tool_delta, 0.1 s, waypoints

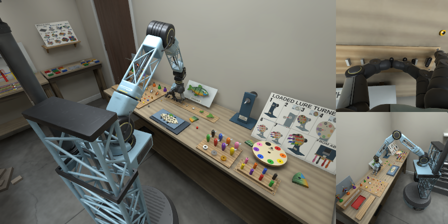R 50 755 1202, -6 100 6, -71 -9 70, 3, tips 0 -15 158, 30 113 166, 0 11 160, -30 117 164. Base. Camera 773, -3 59 81, 100 4 0

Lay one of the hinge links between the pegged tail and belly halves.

R517495491500499513497t500502499i500498501m500496498r500496503 B500500500
